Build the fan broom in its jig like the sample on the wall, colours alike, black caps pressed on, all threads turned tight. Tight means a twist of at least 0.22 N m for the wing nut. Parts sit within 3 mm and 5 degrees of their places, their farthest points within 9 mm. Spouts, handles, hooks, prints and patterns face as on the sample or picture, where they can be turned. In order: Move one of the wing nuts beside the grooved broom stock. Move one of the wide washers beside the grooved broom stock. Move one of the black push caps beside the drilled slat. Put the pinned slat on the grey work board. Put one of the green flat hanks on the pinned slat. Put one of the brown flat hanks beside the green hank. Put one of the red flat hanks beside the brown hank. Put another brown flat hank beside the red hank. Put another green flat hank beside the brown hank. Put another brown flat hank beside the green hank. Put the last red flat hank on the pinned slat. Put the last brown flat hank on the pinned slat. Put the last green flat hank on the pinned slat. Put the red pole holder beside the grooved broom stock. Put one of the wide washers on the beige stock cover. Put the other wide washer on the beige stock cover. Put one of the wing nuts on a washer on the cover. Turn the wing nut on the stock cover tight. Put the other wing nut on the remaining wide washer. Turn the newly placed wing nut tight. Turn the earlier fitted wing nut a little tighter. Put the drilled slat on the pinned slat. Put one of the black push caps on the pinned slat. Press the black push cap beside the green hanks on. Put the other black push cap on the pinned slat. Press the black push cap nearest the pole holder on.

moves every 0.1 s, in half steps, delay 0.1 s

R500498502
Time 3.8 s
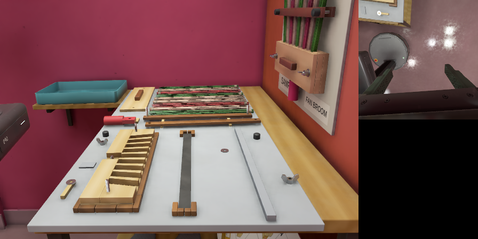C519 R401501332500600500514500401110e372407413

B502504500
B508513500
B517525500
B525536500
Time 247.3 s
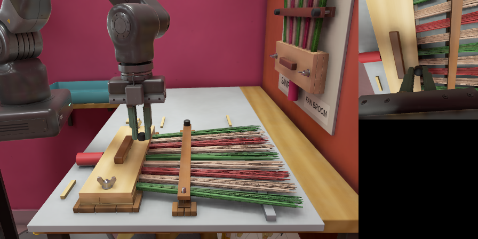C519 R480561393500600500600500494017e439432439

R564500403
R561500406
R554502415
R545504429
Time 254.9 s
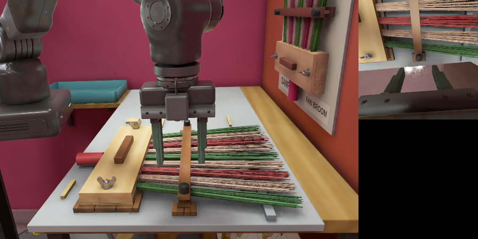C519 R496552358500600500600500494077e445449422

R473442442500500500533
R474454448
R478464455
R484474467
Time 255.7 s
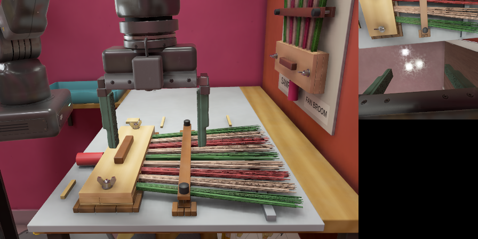C519 R490540343500600500600500494110e440450416

hold
hold
hold
hold
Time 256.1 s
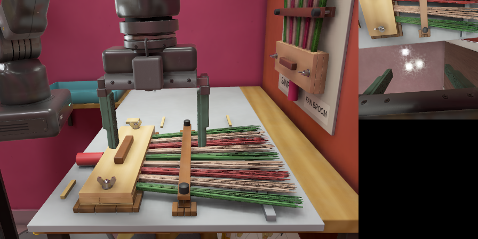C519 R490540343500600500600500494110e440450416

hold
hold
hold
hold
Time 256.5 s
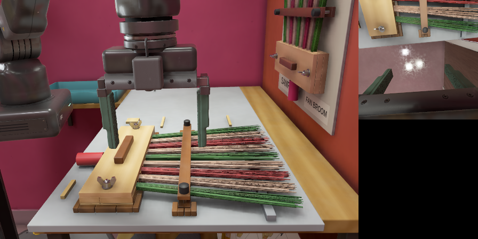C519 R490540343500600500600500494110e440450416

done
